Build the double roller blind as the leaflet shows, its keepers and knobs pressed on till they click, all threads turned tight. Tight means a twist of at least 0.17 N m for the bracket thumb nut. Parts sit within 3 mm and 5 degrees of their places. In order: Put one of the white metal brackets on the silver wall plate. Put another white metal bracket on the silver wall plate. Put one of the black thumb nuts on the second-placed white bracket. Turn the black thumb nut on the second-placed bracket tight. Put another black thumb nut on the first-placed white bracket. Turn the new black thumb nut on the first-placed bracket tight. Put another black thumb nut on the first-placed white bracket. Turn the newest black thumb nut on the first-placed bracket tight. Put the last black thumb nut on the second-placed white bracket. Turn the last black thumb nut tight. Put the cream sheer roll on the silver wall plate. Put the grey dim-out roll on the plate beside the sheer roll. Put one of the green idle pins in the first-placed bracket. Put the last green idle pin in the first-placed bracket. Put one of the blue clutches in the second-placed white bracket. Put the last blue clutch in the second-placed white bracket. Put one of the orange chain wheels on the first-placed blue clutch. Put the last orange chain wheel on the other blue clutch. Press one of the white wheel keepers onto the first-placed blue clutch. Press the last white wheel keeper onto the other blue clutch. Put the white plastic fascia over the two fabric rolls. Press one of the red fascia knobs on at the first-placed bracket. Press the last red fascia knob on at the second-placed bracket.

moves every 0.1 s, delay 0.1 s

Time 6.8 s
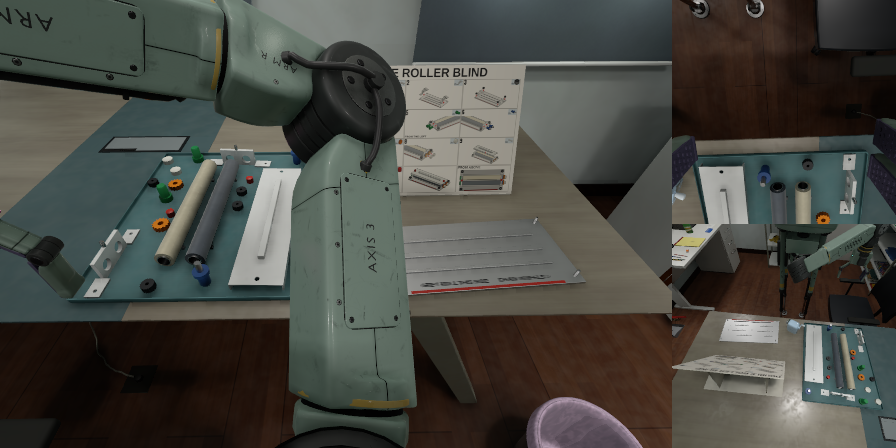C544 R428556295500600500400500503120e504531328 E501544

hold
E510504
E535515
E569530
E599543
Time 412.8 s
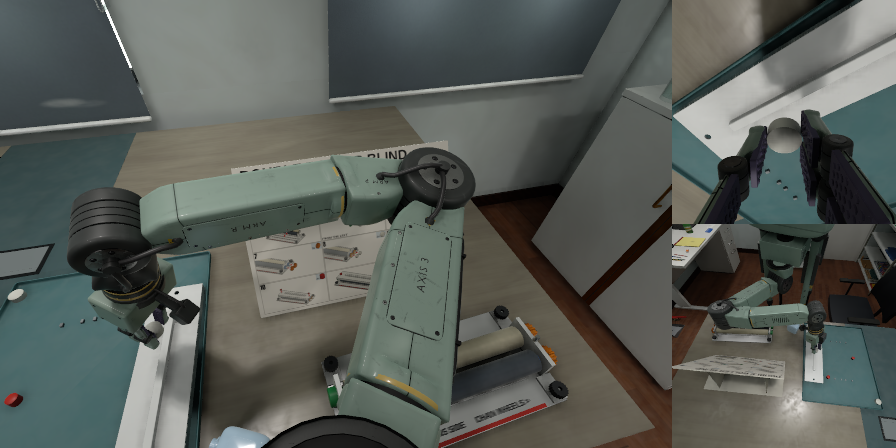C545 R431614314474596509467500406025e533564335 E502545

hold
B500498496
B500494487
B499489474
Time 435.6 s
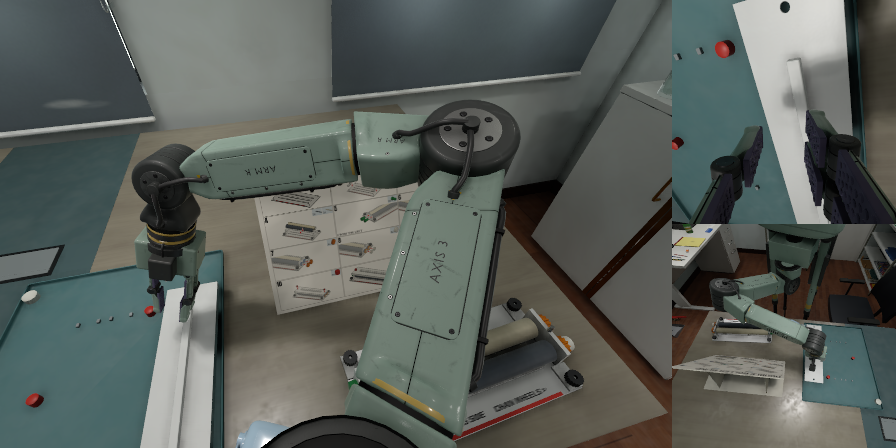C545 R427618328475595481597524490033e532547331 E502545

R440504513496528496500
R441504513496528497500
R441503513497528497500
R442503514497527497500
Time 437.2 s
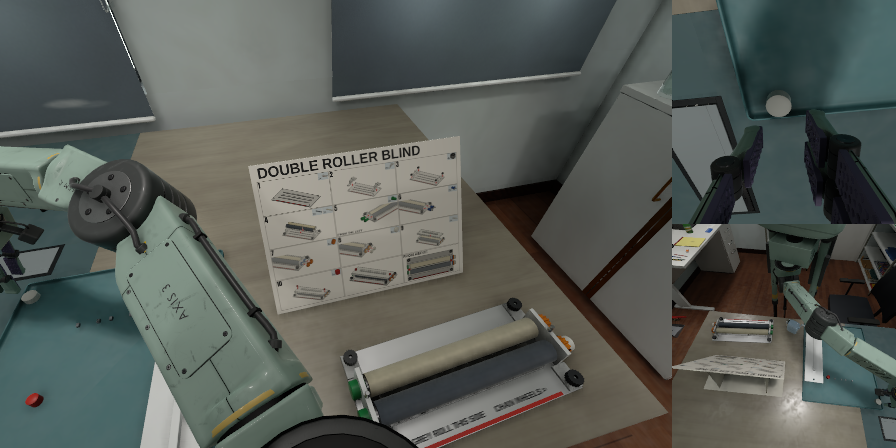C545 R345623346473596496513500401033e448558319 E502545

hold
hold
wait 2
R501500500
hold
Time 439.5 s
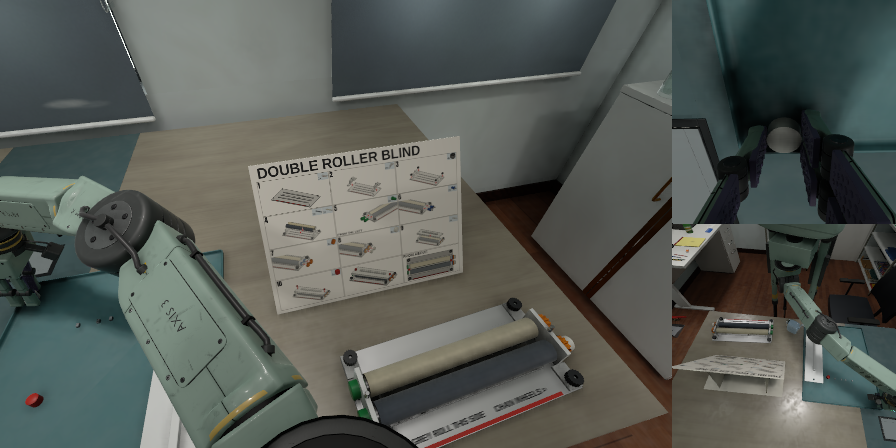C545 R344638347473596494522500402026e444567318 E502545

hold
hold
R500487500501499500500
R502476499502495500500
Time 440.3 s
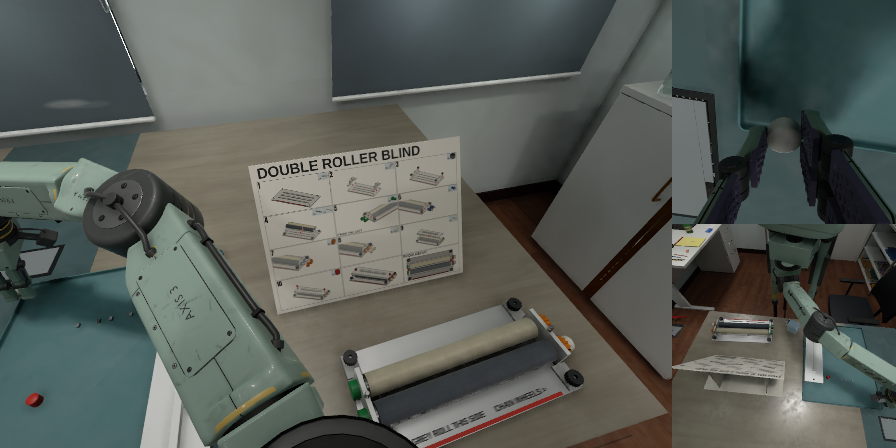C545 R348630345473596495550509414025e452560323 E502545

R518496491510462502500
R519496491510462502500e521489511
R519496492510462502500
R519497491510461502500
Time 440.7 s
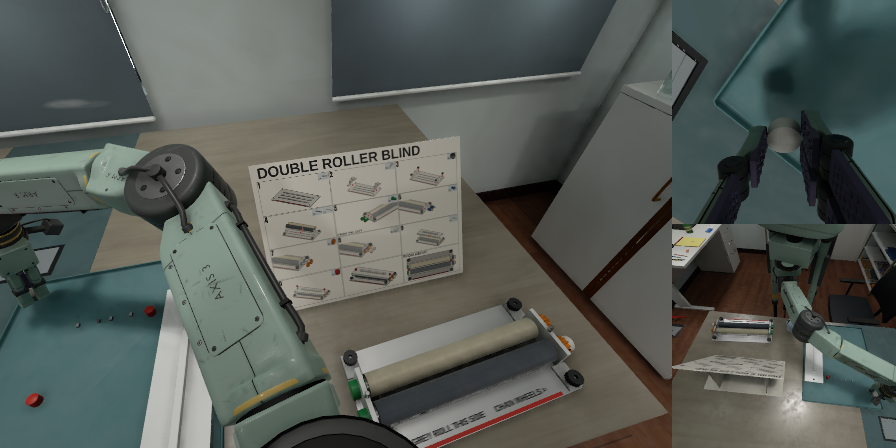C545 R356628341473596494587522455025e462556328 E502545

R519497491510462502500
R519496491511462502500
R519496491511461502500
R518497491510462502500
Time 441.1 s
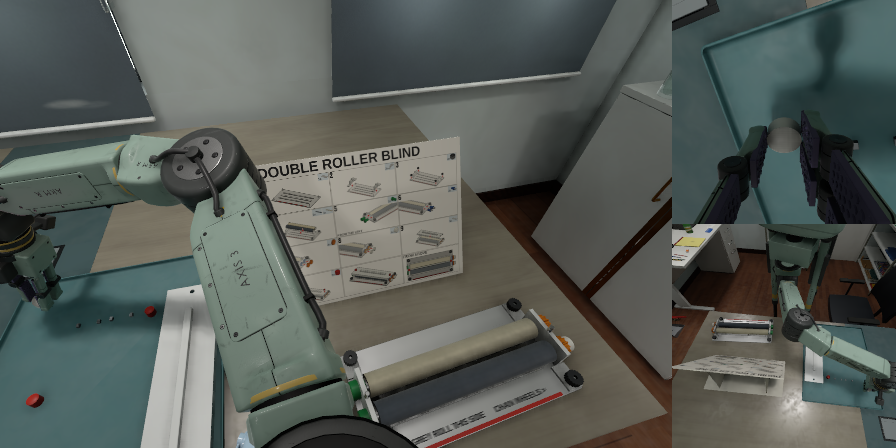C545 R364627337473596495595528513025e471554332 E502545

R518497491510462502500
R519497491510462502500
R519496491510462502500
R519496491510461502500
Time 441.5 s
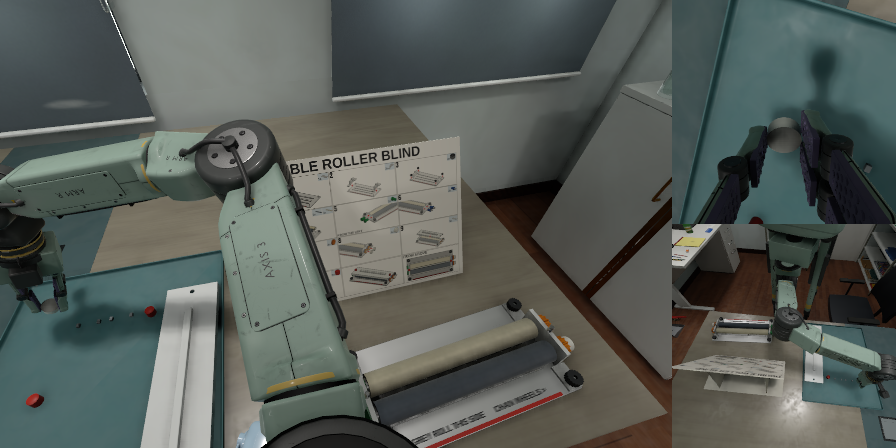C545 R372625333473596494572524565025e479554335 E502545

R518497491510462502500
R519497491511462502500
R519497491511462502500
R518496491510462502500
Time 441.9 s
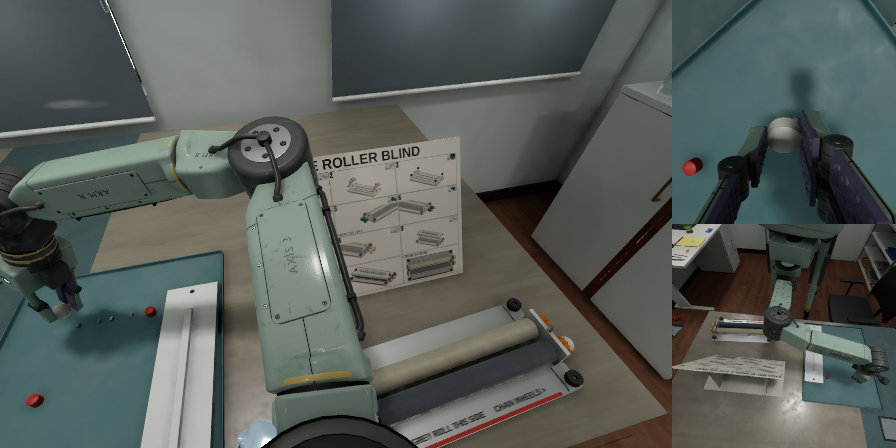C545 R380624329473596495525513596025e487554337 E502545

R518497491510462502500
R519496491511462502500
R519496491511462502500
R519496491510461501500
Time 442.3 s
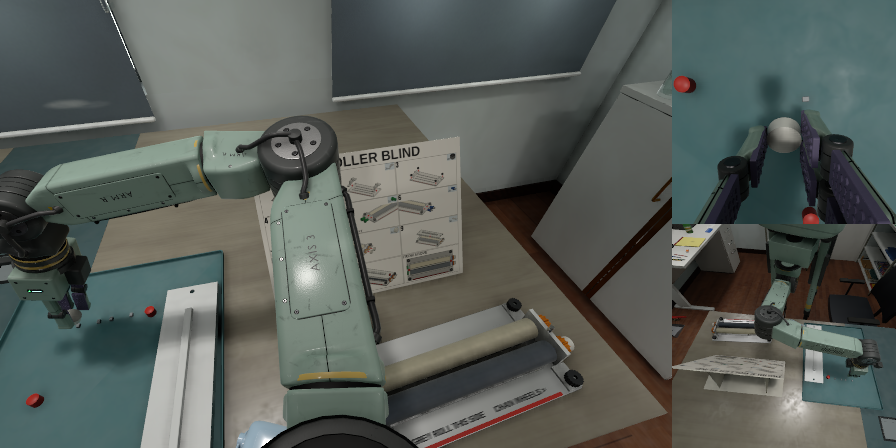C545 R388622325472596495469497595025e495555338 E502545

R519497492510462501500
R519497491511461502500
R519497491511461502500
R518497491510463502500
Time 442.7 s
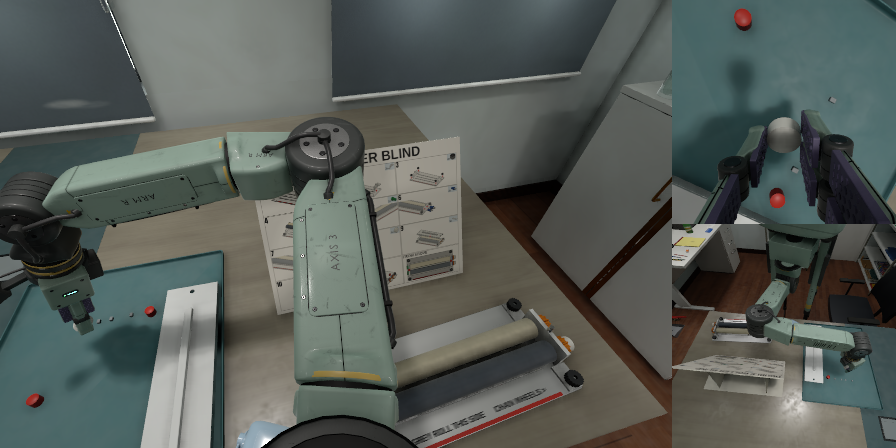C545 R396621321473596495423482562025e503556338 E502545

R518497491510463502500
R519496491510462502500
R519496491510462502500
R518497491510462501500
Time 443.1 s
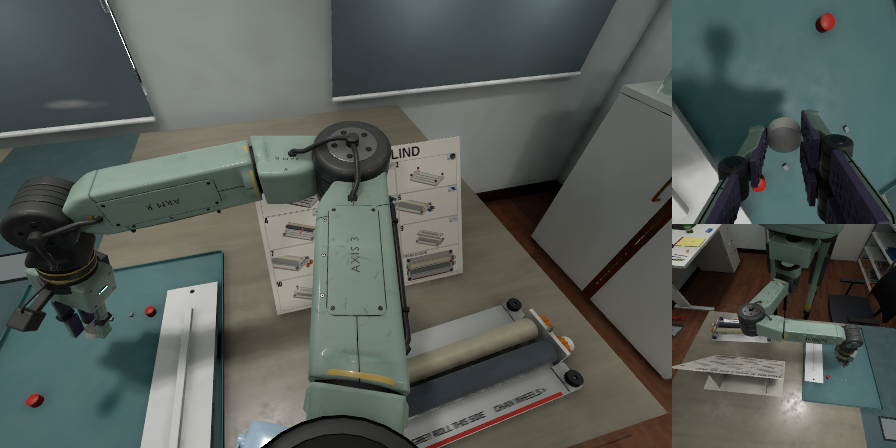C545 R404619318473596494404473509025e511557339 E502545

R518497491511462502500
R518497491511462502500
R519496491510462502500
R519496492510462501500
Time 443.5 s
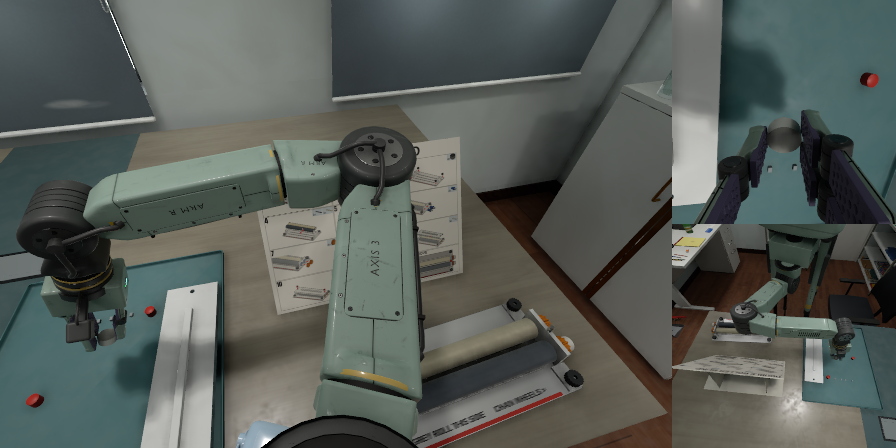C545 R412618314473596494416473452025e518559338 E502545

R519497491511462502500
R518497491510462502500
R519497491510461502500
R519496491511462502500
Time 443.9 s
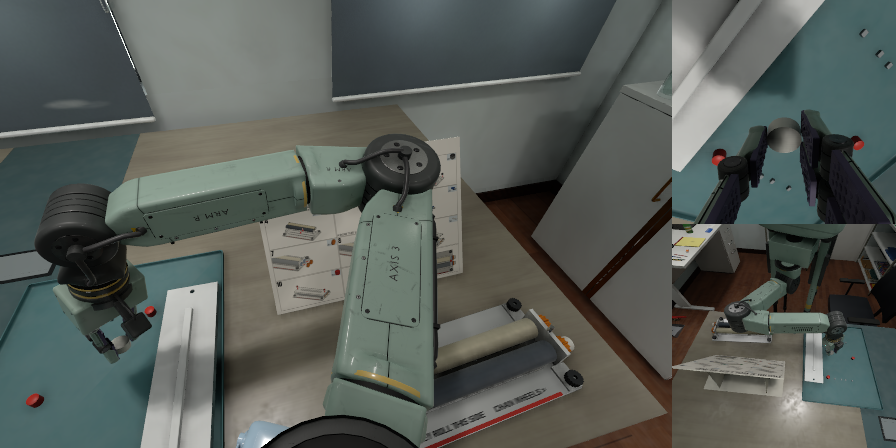C545 R420616310473596494456482412025e525562337 E502545

R518496491511463502500
R517497491510464502500
R514498494508471501500
R510498496505480501500
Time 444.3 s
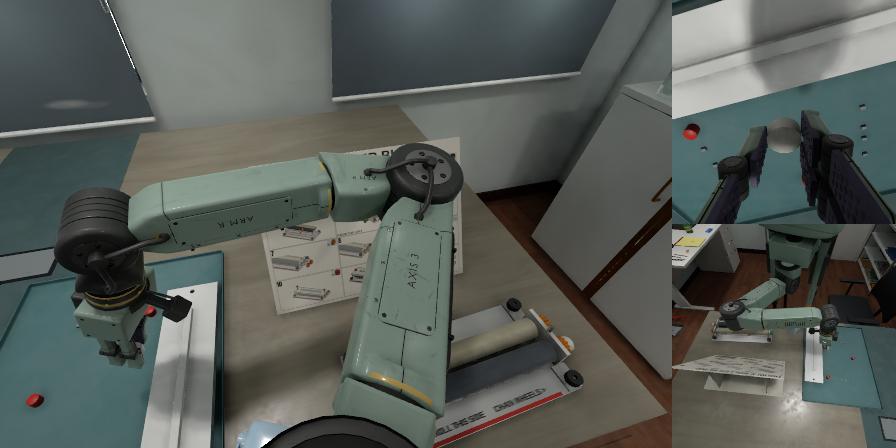C545 R428615306473596494508496400025e531564335 E502545

R505499498503489500500
hold
hold
B500499499
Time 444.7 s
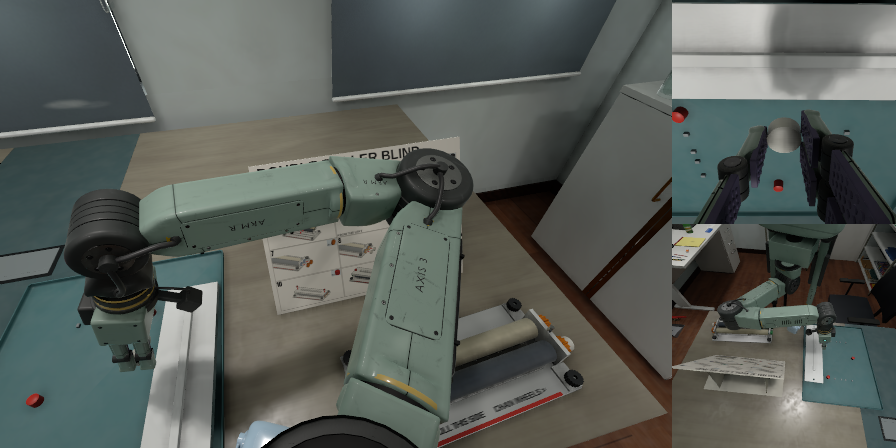C545 R429614306473596494522500402025e532564335 E502545

B501496493
B502489481
B503481466
B504473453
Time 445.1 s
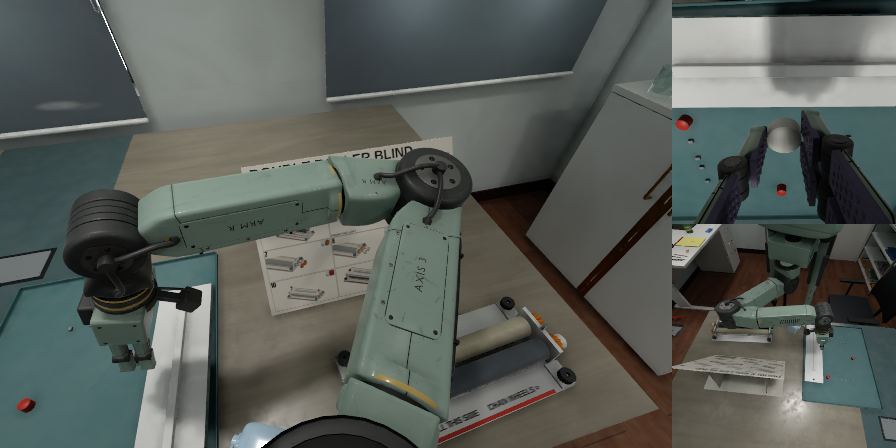C545 R430614306474596495522500402025e536564335 E502545

B505468443
B506464436
B506461430
B506460429
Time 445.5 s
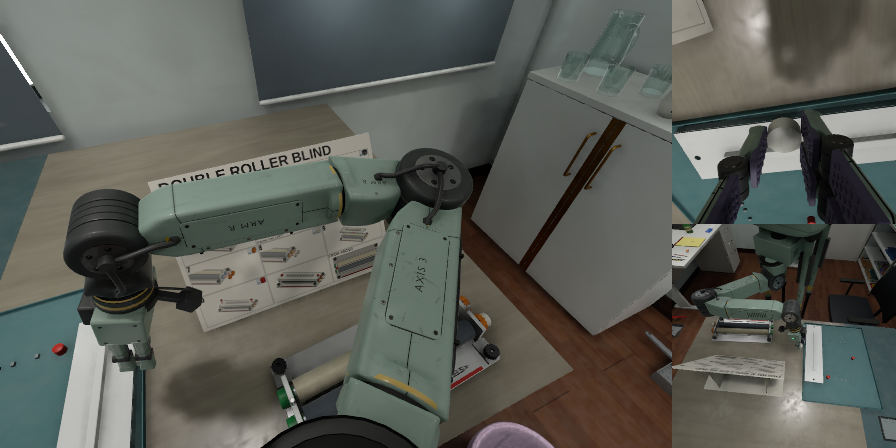C545 R429614306473596494522500402025e538564335 E502545

B506461430
B506463434
B505466440
B504472449
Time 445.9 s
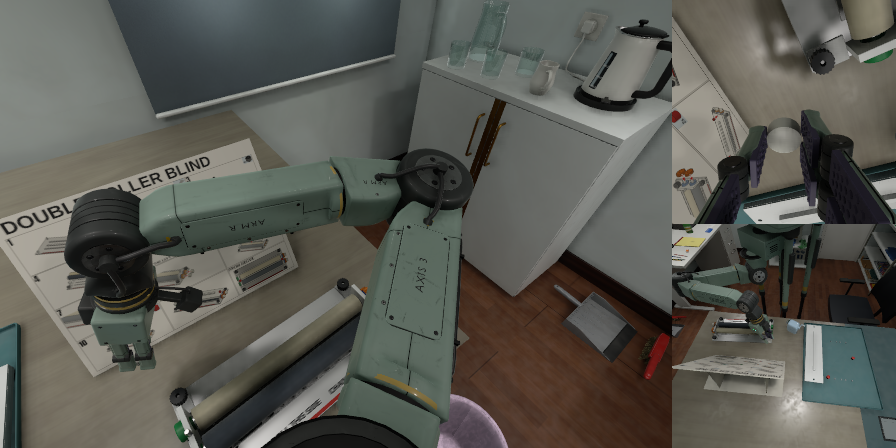C545 R429614305473596494522500402025e537564334 E502545

B503479462
B503486475
B502494489
hold
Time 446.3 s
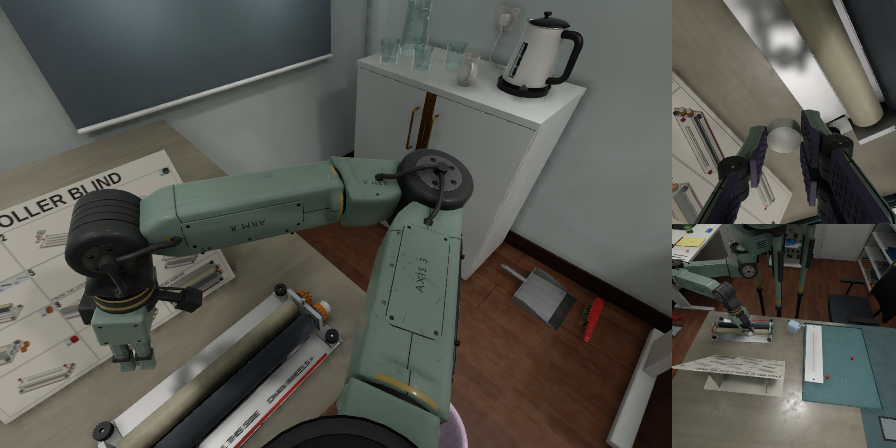C545 R429614306473596494522500402025e532564335 E502545

hold
hold
hold
R509490507494509501500
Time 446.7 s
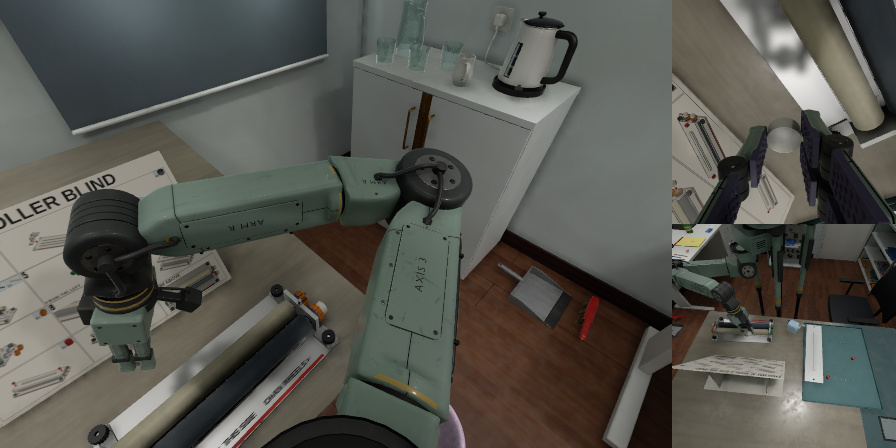C545 R429614306473596494522500402025e532564335 E502545

R518480514487518502500
R527474520481525504500
R530474523478529504500
R533478524475532502500
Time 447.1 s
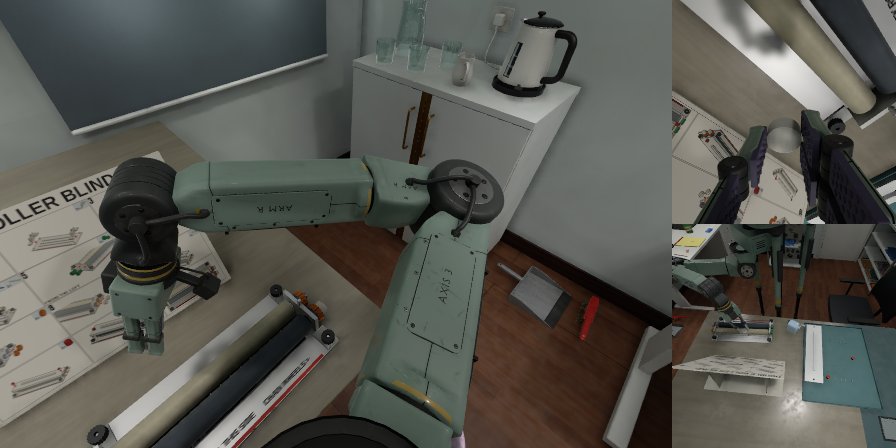C545 R438606312466593484494481402025e549569328 E502545

R533485524474531500500
R532492525473530499500
R532498525472528497500
R532502524472527496500e524512478
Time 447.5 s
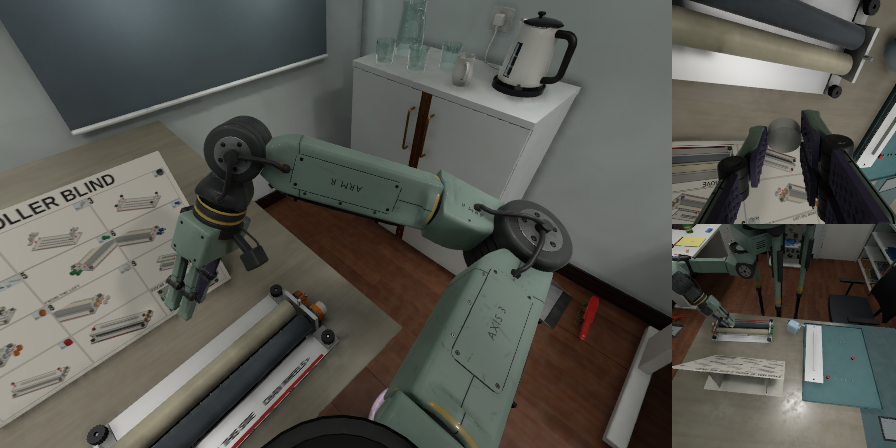C545 R452600322455583467454447429025e564577317 E502545

R533506524471526494500e520508480
R532510524471524493500e516509483
R532513525470523492500e511508487
R532517525469522491500e508507490
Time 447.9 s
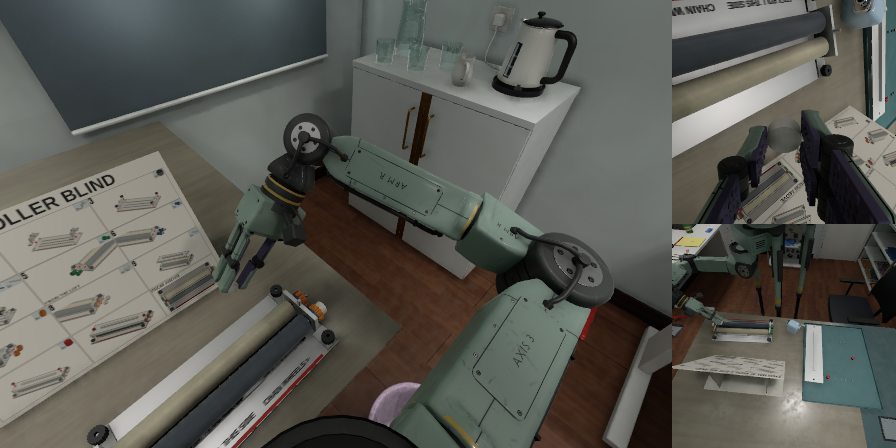C545 R466603332446569453431431478025e571581309 E502545

R533521525468521490500e505504494
R533526525467519488500e502506497
R533529524467517487500e496508504
R531535523467515486500e493510506
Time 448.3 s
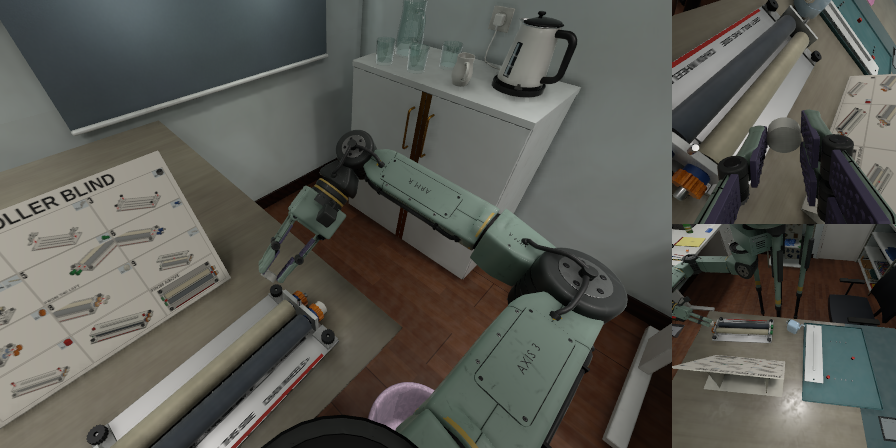C545 R480613343439552440423445531025e572584308 E502545

R531541523468513486500e488514511
R529544522470511486500e483516515
R524544519474508488500e480518516
R517535513481506490500
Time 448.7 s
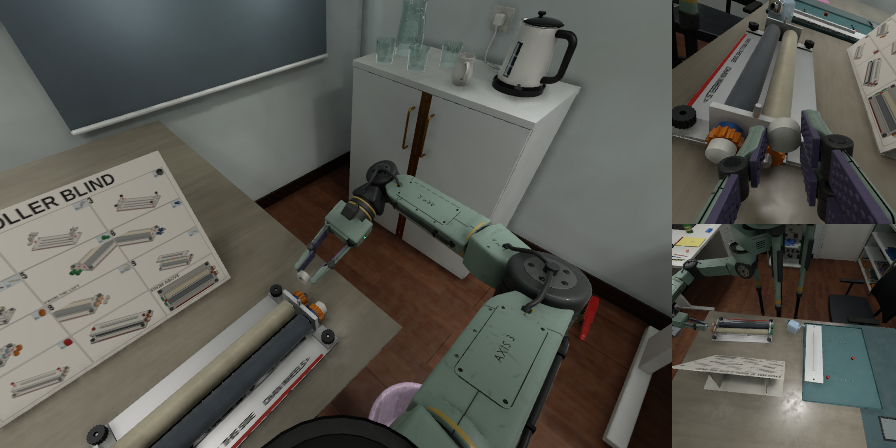C545 R493630353435534432425483564025e565591314 E502545

R511523508488503493500
R505511504494501496500
hold
hold
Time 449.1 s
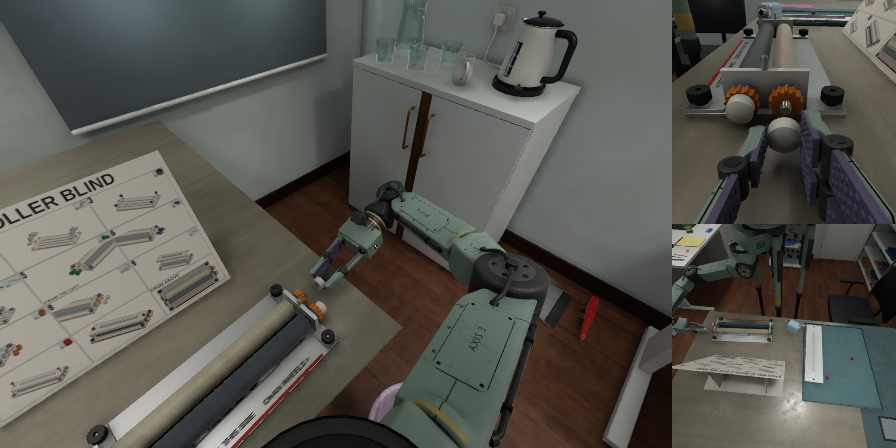C545 R497638356434528430427500568025e562594316 E502545

hold
hold
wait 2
R498500500
hold
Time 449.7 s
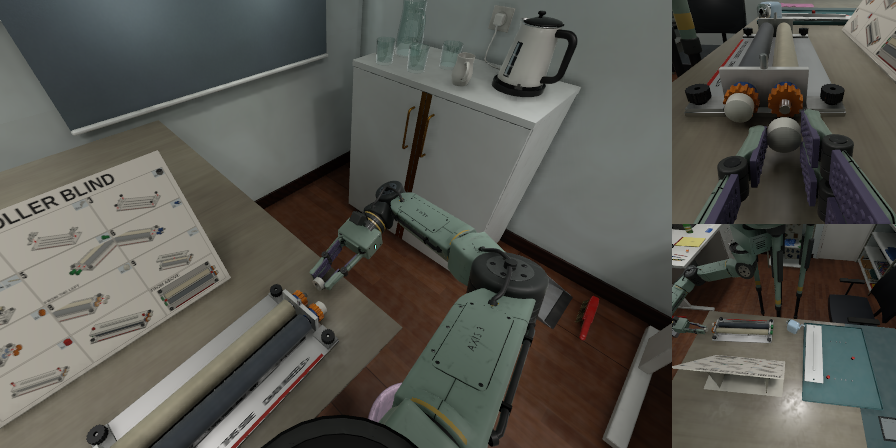C545 R497638356435528430427500568025e562594316 E502545

hold
hold
R495500494
R489500489
